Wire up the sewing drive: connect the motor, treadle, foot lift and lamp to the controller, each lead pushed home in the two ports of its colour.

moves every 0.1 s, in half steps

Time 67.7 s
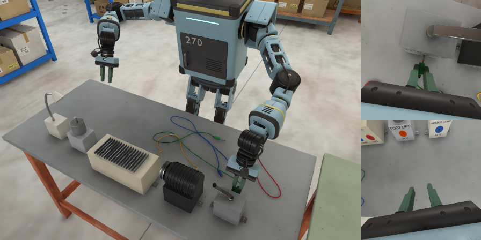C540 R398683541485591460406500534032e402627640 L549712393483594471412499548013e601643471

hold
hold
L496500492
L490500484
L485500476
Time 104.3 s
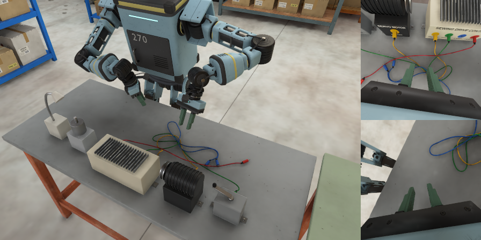C540 R449699516534594506517500402032e373662561 L501683453474591468423500563032e583623506

B500510500
B500513500
B500516500
R501500498 B500519500
B500521500
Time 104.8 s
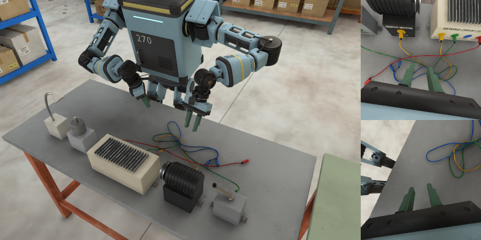C540 R456699512534594506517500402032e380662557 L507683449474591468423500563032e590623502

B500523500
B500525500
B500527500
B500529500
B500531500
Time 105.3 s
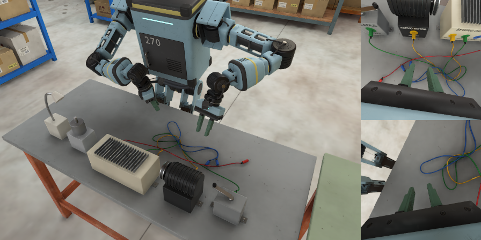C540 R468699505534594506517500402032e392662550 L520683442474591468423500563032e602623495

B500533500
B500534501
B500535501
B500537500
B500538500
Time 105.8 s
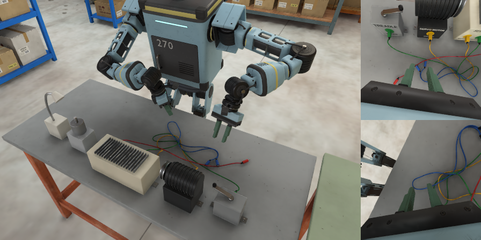C540 R485699495534594506518500402032e409662541 L536683433474591468423500563032e619623486

B500538500
B500539500
B500540500
B500540500
B500540500
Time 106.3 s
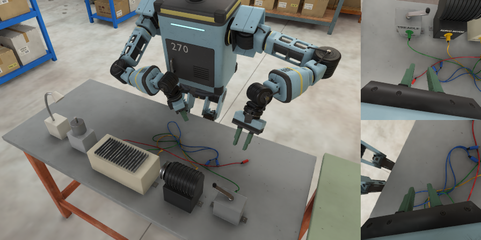C540 R504699485534594506518500402032e428662530 L555683423474591468423500563032e637623476

B501540500
B501539500
B500538500
B500538500
B500537501
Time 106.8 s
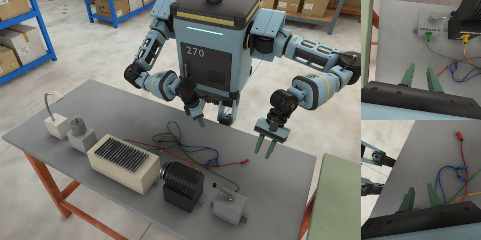C540 R522699474534594506518500402032e446662520 L574683412474591468423500563032e656623465

B500537501
B500535500
B500533500
B500532500
B500530500
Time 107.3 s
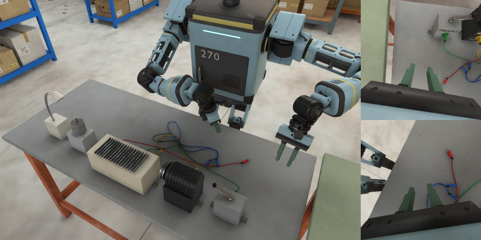C540 R539699465534594506518500402032e463662510 L591683403474591468422500563032e673623456

B500528500
B500526500
B500524500
B500522500
B500520500
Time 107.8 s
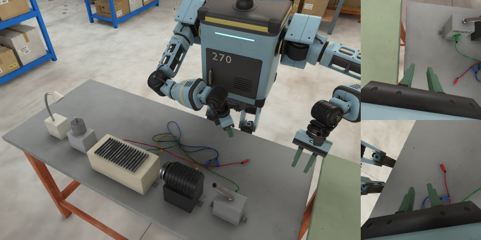C540 R551699458534594506518500402032e475662504 L603683396474591468422500563032e685623449

B500518500
B500515500
B500512500
B500509500
B500506500
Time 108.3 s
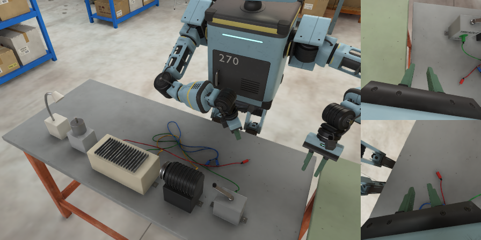C540 R558699454534594506518500402032e482662500 L610683392474591468422500563032e692623446

B500504500
hold
hold
hold
R503508492500496500500
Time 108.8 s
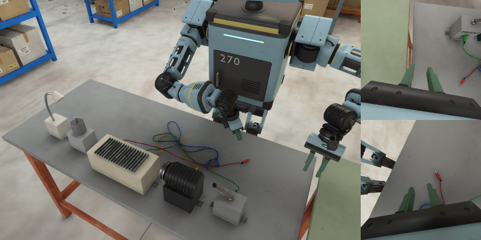C540 R559699454534594506518500402032e483662499 L610683392474591468422500563032e692623445

R508520482500490500500
R517538468500482500500
R523554455500476500500
R526564446500472500500
R527568444498472499500
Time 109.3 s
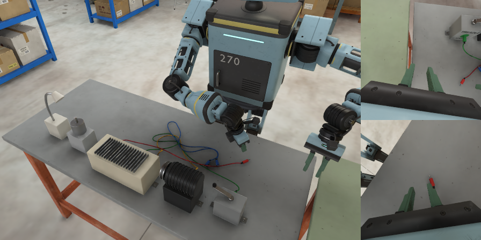C540 R563710444532594513535501406032e494662494 L610683392474591468422500563032e692623445

R521566456498478499500
R513560475498486499500
R506544489
R501528496
hold
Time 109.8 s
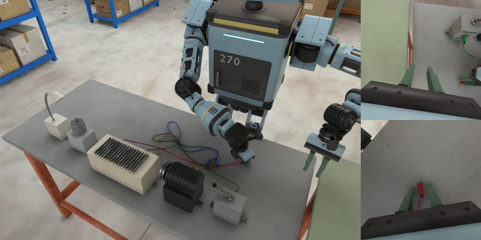C540 R566724438531594516546500411032e505663491 L610683392474591468422500563032e692623445

R500504500
hold
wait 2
R500504500500500500468
hold
hold
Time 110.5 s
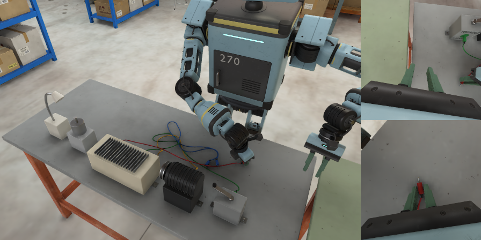C540 R566724438531594516546500411012e505663491 L610683392474591468422500563032e692623445

hold
hold
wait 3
R491492495500504500500
R478476489500508500500
R461452485500514500500
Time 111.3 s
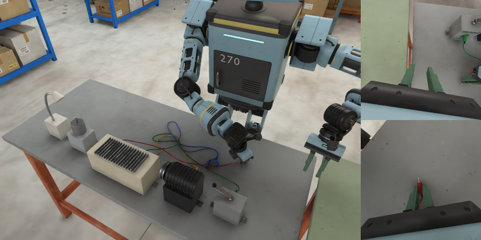C540 R564722436531594515543500410011e503662491 L611683392474591468422500563032e692623445

R447436487500520500500
R436428496500528500500
R431430505502534501500
R432436515502536501500e421486529
R434440520500536500500
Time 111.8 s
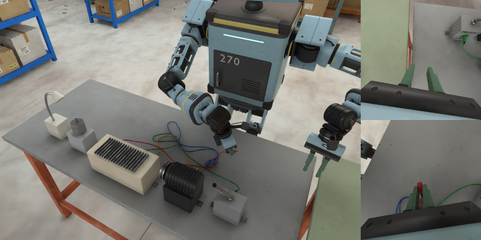C540 R548704436533594506518500402011e485658496 L610683392474591468422500563032e693623445

R436440523500538500500
R435444525503538499500
R434450527503536499500
R432460528502536501500
R429470531502538501500
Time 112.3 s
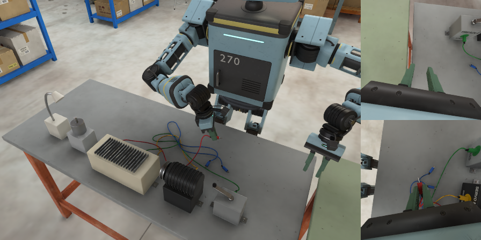C540 R529689443534594494482500402010e467656507 L610683392474591468422500563032e692623445

R426478532500538500500
R423486536500536500500
R422492538500536500500
R422498539502536501500
R419502541502536501500
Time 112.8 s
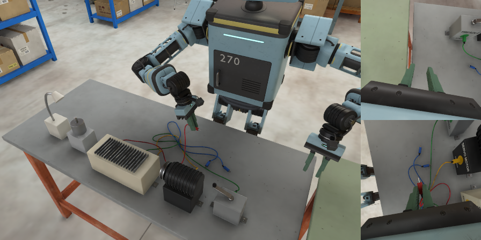C540 R508685453529594482449500414010e453655526 L610683392474591468422500563032e692623445

R419502541500536500500
R419500541500538500500
R419500541500538500500
R419502541502536501500
R420502539502536501500e475472576
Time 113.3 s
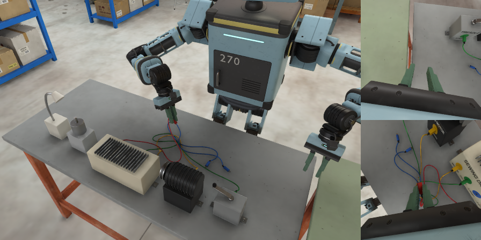C540 R486686465521594473422500437010e444652548 L610683392474591468422500563032e692623445

R420502539500538500500
R419504536500538500500
R418508530500536500500
R417514523500536500500
R417518517502536501500
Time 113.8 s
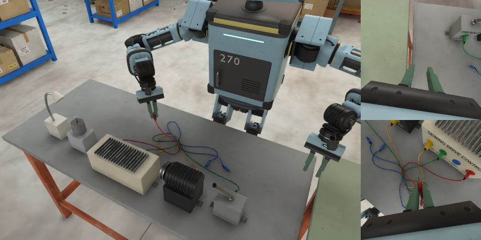C540 R464687474511594467405500467010e440645566 L610683392474591468422500563032e692623445

R415524510502538501500
R417528502499538502500
R418532500499538502500
R414532499500538500500
R414530499500538500500
